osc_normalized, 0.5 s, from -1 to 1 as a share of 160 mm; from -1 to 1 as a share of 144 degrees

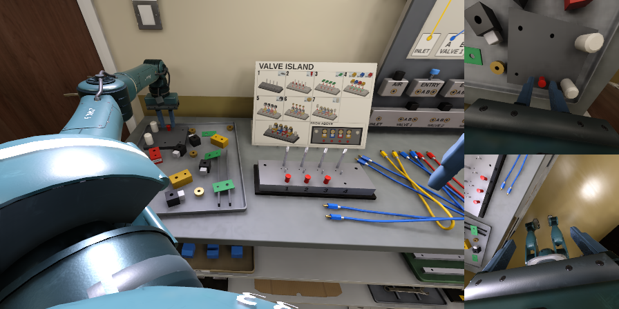R 349 -51 1206, 0 0 -100, 0 -100 0, 110. L 380 728 948, 0 0 -100, -74 67 0, 30. Base. Head 46 40. Camera 89 61 1357, 54 55 -64, 72 -70 0

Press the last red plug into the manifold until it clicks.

[0.000, 0.000, 0.000, 0.000, 0.000, 0.000, -1.00, 0.000, 0.000, -0.054, 0.000, 0.000, 0.000, 0.45, 0.000, 0.000, 0.000, 0.000, 0.000]
